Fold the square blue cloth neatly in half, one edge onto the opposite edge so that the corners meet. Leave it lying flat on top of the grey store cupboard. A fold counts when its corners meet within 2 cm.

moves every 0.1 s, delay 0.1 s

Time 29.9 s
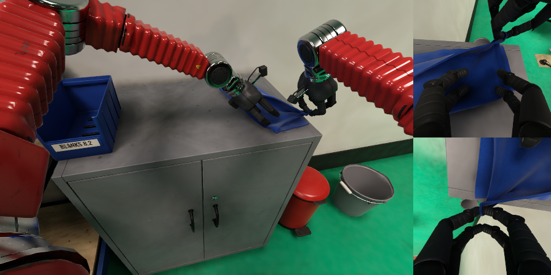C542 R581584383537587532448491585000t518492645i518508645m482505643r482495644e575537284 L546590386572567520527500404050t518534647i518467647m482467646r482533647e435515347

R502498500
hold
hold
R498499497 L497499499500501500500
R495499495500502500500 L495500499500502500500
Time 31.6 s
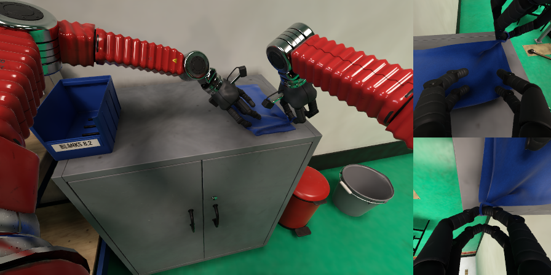C542 R566584373543587524464492593000t518492645i518508645m482505643r482495644e575537284 L533590383574566507509500400050t518534647i518467647m482468647r482533647e419525345

hold
L500499499
hold
Lm500499500
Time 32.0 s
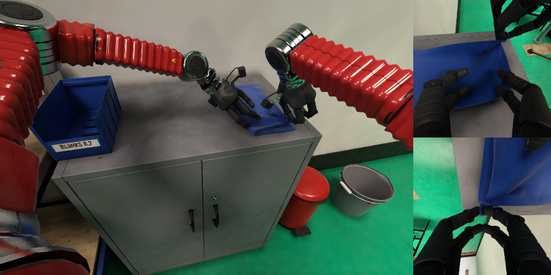C542 R566584373543587525465491593000t518492645i518508645m482505643r482495644e575537284 L532590383575566506508500400050t518534647i518467647m482467646r482533647e419524345

R497500497 Lm500499500
R494501496
R492501495
R493500496r500529481
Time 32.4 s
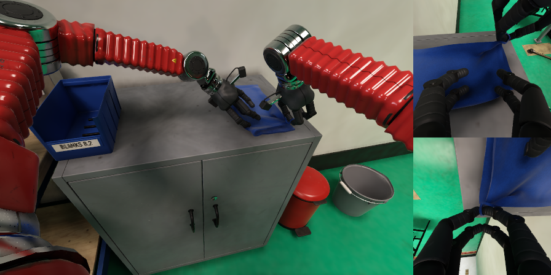C542 R565585372543587525465491593000t518492645i518507645m482505643r482495644e575538284 L532590383574566506508500400050t518534647i518467647m482467646r482533647e419524345

R495500497t500516491i500477487m500480488r500520488
Rt500501498i500496497m500499498r500502498
Rt500491501i500510502m500512503r500488503 Lm500499501
Rt500490501i500512502m500514503r500486503
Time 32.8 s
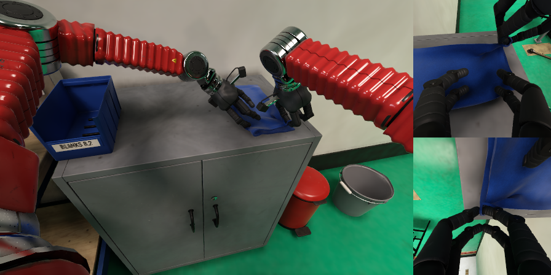C542 R563585371543587525465491593002t518490645i518508645m482506644r482494644e575538284 L532590383574566506508500400050t518534647i518467647m482467646r482533647e419524345

Rt500490502i500513503
Rt500496501i500506501m500506501r500494501 Lr500501500
Ri500501500
R500498500t500499500i500501500m500502500r500498500
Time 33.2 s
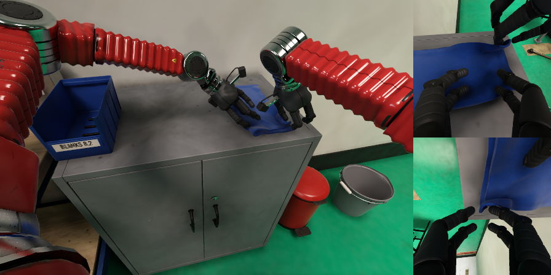C542 R563585371543587525465491593023t518480647i518520647m482519646r482481647e575538284 L532590383574566506508500400050t518534647i518467647m482467647r482533647e419524345

R501495500t500498500i500502500m500503500r500497500
R502491500t500499500i500501500m500502500r500498500
R504487500t500496500i500504500m500504500r500495500 L499496499
R505484500t500499500i500501500m500501500r500498500e502489498 L499491500
R505480500t500496500i500504500m500504500r500496500 L498482503m500500499e501489498
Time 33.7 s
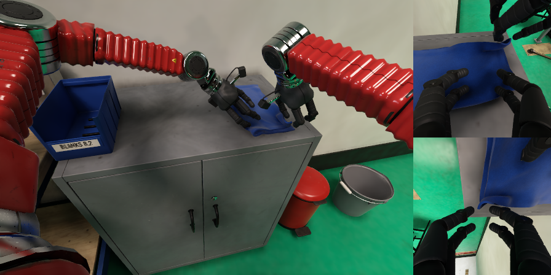C542 R564583371543587525465491593026t518479647i518521647m482521646r482479647e575537284 L532590383574566506508500400050t518534647i518467647m482467647r482533647e419524345

R503478500t500499500i500501500m500502500r500499500 L495473507500500500500e500483496
R502478500t500496500i500505500m500505500r500496500 L490464514e499478494
R501479500t500499500i500501500m500501500r500499500 L486460520
R500482499t500496500i500504500m500504500r500496500 L482458526
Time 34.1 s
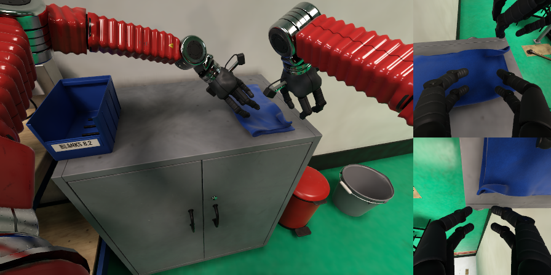C542 R566574372543587524465491593033t518475647i518524647m482525647r482475647e575531283 L530581387574567506508500400050t518534647i518467647m482467646r482533647e418518343

R499485499t500496500i500505500m500504500r500495500 L480462530
R500489499t500496500m500504500 L480466531
R500492499 L481473528
R500494499 L485481521
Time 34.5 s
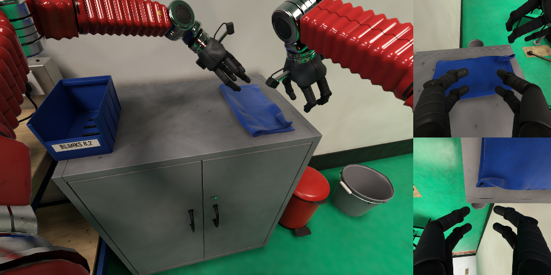C542 R566569372543587525465491593043t518470647i518530647m482529647r482470647e574529283 L522565399574567506508500400050t518534647i518467647m482467646r482533647e417515341

L489486516
L494493508
L498497503
R500498499
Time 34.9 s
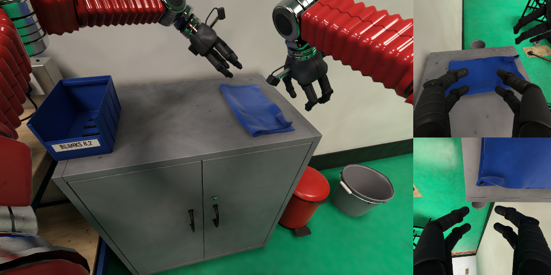C542 R566568372543587524465491593045t518470647i518531647m482530647r482469647e574528283 L517560406574567506508500400050t518534647i518467647m482467646r482533647e418515342

hold
R499498499500499500500t500502500i500498500m500499500r500502500
R495499500500493499500t500504499i500494499m500495499r500506499
R492500501499486497500t500502500i500498500m500499500r500502500
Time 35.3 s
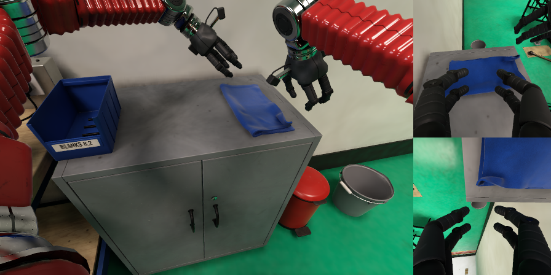C542 R566567372543587525463491593043t518471647i518530647m482530647r482470647e574528283 L517560406574567506508500400050t518534647i518467647m482467646r482533647e418515342

R490501501499482496500t500502499i500497499m500497499r500503499
R489502501500481496500t500506499i500491498m500492498r500508498
R490502501500481496500t500502500i500498500m500498500r500502500
R491503501500482496500t500504499i500493499m500494499r500506499
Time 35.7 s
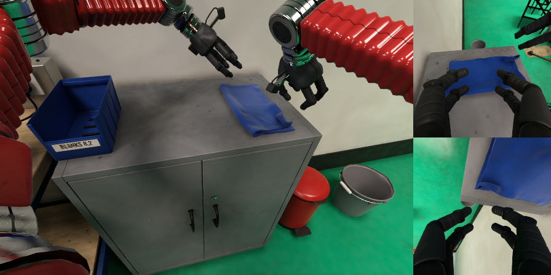C542 R562569373540585535441494580031t518476646i518523646m482524645r482477645e578529282 L517560406574567506508500400050t518534647i518467647m482467646r482533647e418515342

R491503501499482496500t500499501i500501501m500502501r500498501e511499495
R490503501499482496500t500501500i500497500m500498500r500502500
R491502501500481497500t500508498i500488497m500489497r500512497
R491503500500481497500t500502501i500498501m500499501r500502501
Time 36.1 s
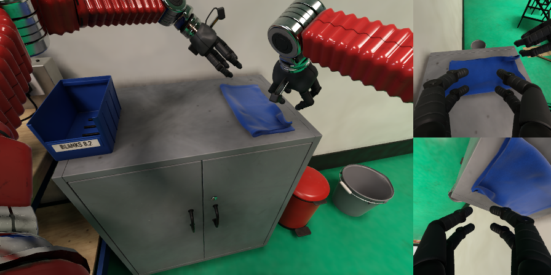C542 R558570374535583543424499565030t518476646i518522646m482523646r482477646e583529280 L517560406574567506508500400050t518534647i518467647m482467646r482533647e418515342

R492503500499481496500t500500501i500499500m500500501r500501500
R492503500499482496500t500504499i500494498m500494499r500505498
R492504500500482496500t500501500i500501501m500501501r500500501
R492504500500481496500t500503500i500501501m500498501r500501501
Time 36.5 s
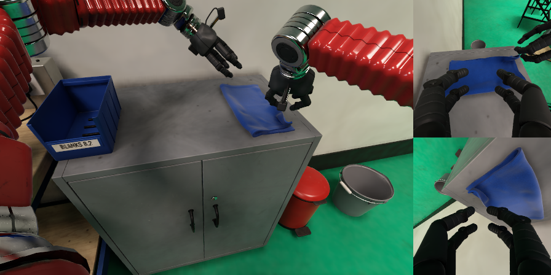C542 R554572375526582552408504539016t518482645i518514645m482517645r482484644e588531279 L517560406574567506508500400050t518534647i518467647m482467646r482533647e418515342

R492504500499481496500t500503499i500496499m500496499r500503499
R492504500499481496500t500500501i500500501m500500501r500499501
R493504499500482497500t500502501i500499501m500498501r500501501
R494504499500482497500t500502500i500497499m500496499r500503500
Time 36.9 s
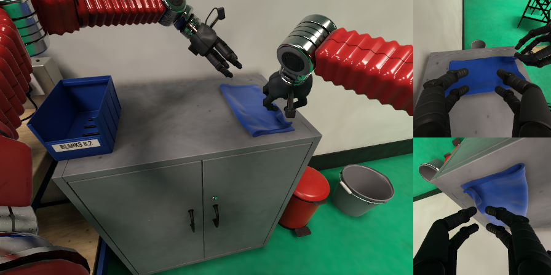C542 R551575375516581557401510513015t518483646i518514646m482516646r482485646e591532277 L517560406574567506508500400050t518534647i518467647m482467646r482533647e418515342

R494504499500482496500t500511495i500484493m500483493r500517493
R494504499499481496500t500501500i500501500m500499500r500501500e508500495
R495505499499481496500t500503499i500496499m500496499r500504499e508501495
R496504499500481496500t500496503i500509504m500508503r500493503
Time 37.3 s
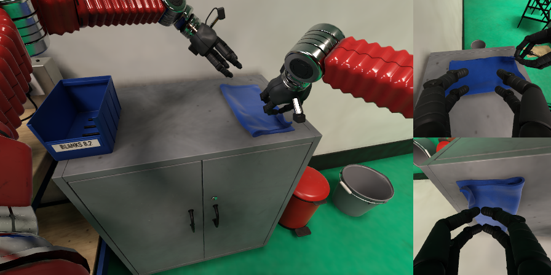C542 R548577375505581559402516486003t518488645i518508644m482508644r482491644e595534275 L517560406574567506508500400050t518534647i518467647m482467646r482533647e418515342

R496505499500481496500m500505502r500495502
R496504499500483497500
R498502498500490498500
R500500499500496499500
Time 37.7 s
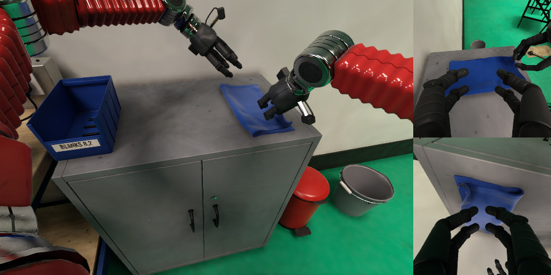C542 R547580375494581558410520462012t518486647i518514646m482514646r482486646e598536274 L517560406574567506508500400050t518534647i518467647m482467646r482533647e418515342

hold
R499498499
R499499499
R499503499
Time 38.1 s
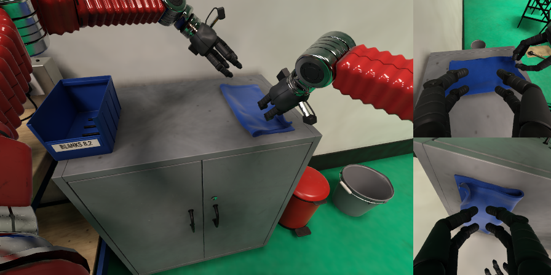C542 R547580375493581558410521461013t518486647i518514647m482514646r482486646e598536273 L517560406574567506508500400050t518534647i518467647m482467646r482533647e418515342

R499509500
R498514499
R498516499
R499515499
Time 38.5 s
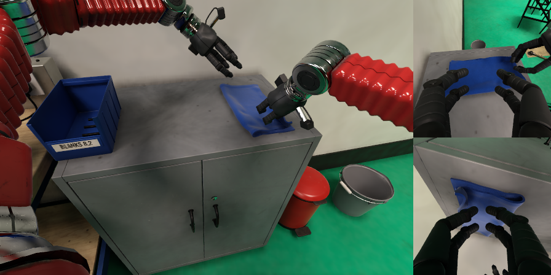C542 R546584375494581558410521461013t518486647i518514647m482514646r482486646e598538274 L517560406574567506508500400050t518534647i518467647m482467646r482533647e418515342

R500512499
R500509499
R500506499t500498500i500502500m500502500r500498500
R501502500t500497500i500503500m500503500r500497500
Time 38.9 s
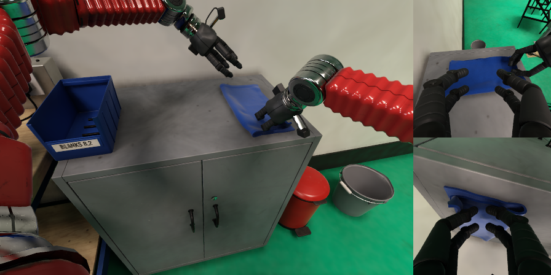C542 R546590375494581558410521461013t518486647i518514647m482514646r482486646e598542274 L517560406574567506508500400050t518534647i518467647m482467646r482533647e418515342

R502499500t500499500i500502500m500502500r500498500
R502498501t500496500i500506500m500504500r500496500
R503498501t500498500i500504501m500502500r500498500
R503498501499500501500t500495500i500507501m500505500r500495500
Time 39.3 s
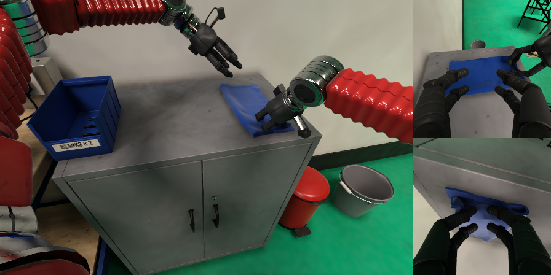C542 R547590375494581558410521461019t518482647i518517646m482517647r482482646e598542274 L517560406574567506508500400050t518534647i518467647m482467646r482533647e418515342

R503498501499500502500t500499500i500505501m500502500r500498500
R503499501499500503500t500496500i500508500m500505500r500495500
R503499501499500503500t500499500i500505500m500502500r500498500
R503499501499500502500t500495500i500508500m500505500r500496500
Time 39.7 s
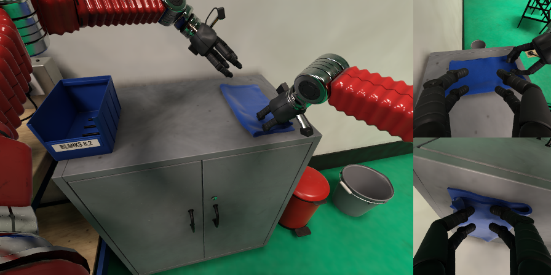C542 R549590376491582557410517461028t518479647i518523646m482521647r482478646e598542273 L517560406574567506508500400050t518534647i518467647m482467646r482533647e418515342

R503499500499500502500t500498500i500505501m500502500r500498500
R502499500500499502500t500495500i500508500m500505500r500495500
R503499500500499502500t500498500i500505501m500502500r500498500
R503499499499499501500t500495500i500508500m500505500r500495500
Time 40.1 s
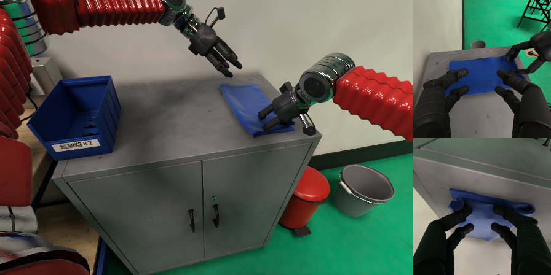C542 R550590376488582556410514460038t518474647i518528646m482525647r482475647e599543273 L517560406574567506508500400050t518534647i518467647m482467646r482533647e418515342

R503499499499499501500t500498500i500505501m500502500r500498500
R502499499500498501500t500495500i500507500m500505500r500495500
R503499499500498501500t500498500i500504500m500502500r500498500
R503499499500499501500t500495500i500506500m500505500r500495500
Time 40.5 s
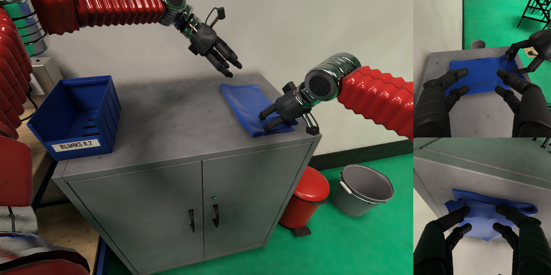C542 R551590376485582555410512458047t518470647i518533646m482529647r482471647e600544272 L517560406574567506508500400050t518534647i518467647m482467646r482533647e418515342

R503499499499499501500t500498500i500503500m500502500r500498500
R502499500499499501500t500495500i500506500m500505500r500495500
R502499500500499501500t500498500i500503500m500502500r500498500
R502499499500498501500t500495500i500506500m500505500r500495500
